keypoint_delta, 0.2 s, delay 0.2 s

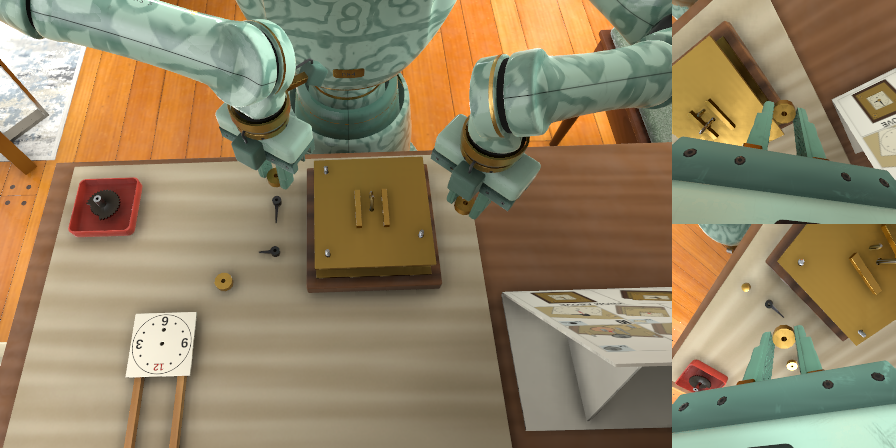R -99 568 356, -1 100 0, 85 1 -53, 26. L 159 567 308, 1 100 0, 74 0 -67, 26. Base. Camera 706, -2 90 44, 100 3 0

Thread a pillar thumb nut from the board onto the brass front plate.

R559508536522500474484499528 L447521480479500515517500480 B500500500
